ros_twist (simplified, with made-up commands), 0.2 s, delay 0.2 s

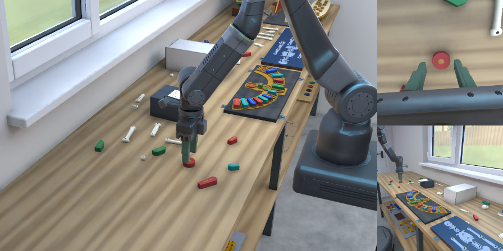R 474 138 41, 0 0 -100, 0 -100 0, 50. Base. Camera 35 1392 833, 30 -83 -47, -94 -35 3

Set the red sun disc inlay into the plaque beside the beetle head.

twist: {linear: {x: 0.001, y: -0.008, z: 0.002}, angular: {x: 0.00, y: 0.00, z: 0.00}}
gripper: {position: 0.050}
cmd_vel: {linear: {x: 0.000, y: 0.000}, angular: {z: 0.00}}
